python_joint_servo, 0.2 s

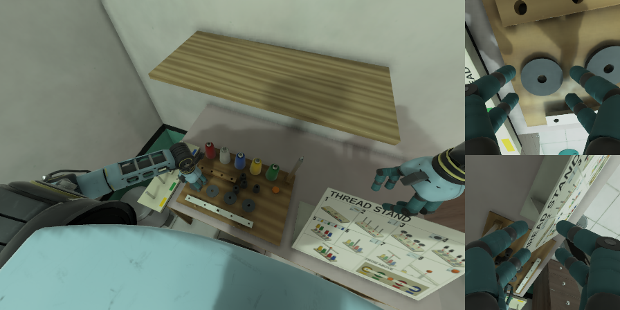R joints 79 82 -74 130 -88 95 23, 360 -300 335, -1 0 -100, -91 -41 1, 29, tips 19 -23 131, 19 23 131, -19 23 131, -19 -23 131. L joints 5 53 -41 108 -137 76 -65, 342 270 40, 0 0 -100, -25 -97 0, 58, tips 19 37 131, 19 -37 131, -19 -37 131, -19 36 131. Torso joints 844. Base. Head 18 58. Camera 118 21 729, 50 16 -85, 31 -95 0
right.servo_j([1.384, 1.436, -1.292, 2.270, -1.530, 1.664, 0.409])
right.gripper.move(0.029)
right.move_thumb(0.019, -0.023, 0.131)
right.move_index(0.019, 0.023, 0.131)
right.move_middle(-0.019, 0.023, 0.131)
right.move_ring(-0.019, -0.023, 0.131)
left.servo_j([0.082, 0.919, -0.707, 1.892, -2.398, 1.329, -1.126])
left.gripper.move(0.058)
left.move_thumb(0.019, 0.037, 0.131)
left.move_index(0.019, -0.037, 0.131)
left.move_middle(-0.019, -0.037, 0.131)
left.move_ring(-0.019, 0.036, 0.131)
torso.move(0.844)
base.move(0.000, 0.000, 0.000)
head.move(0.313, 1.011)

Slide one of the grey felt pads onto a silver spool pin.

right.gripper.move(0.030)
right.move_ring(-0.019, -0.022, 0.131)
left.servo_j([0.084, 0.888, -0.728, 1.832, -2.423, 1.290, -1.143])
left.move_index(0.019, -0.036, 0.131)
left.move_middle(-0.019, -0.038, 0.131)
head.move(0.310, 1.011)
